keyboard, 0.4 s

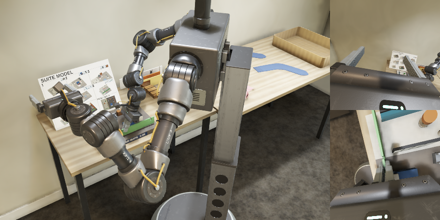R -207 1147 1363, -33 92 -21, -56 0 83, 5. L -373 616 913, -65 7 76, 76 6 65, 110. Base. Camera 2022, 0 60 80, 100 -1 0

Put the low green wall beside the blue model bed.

R> a1 f6 x5
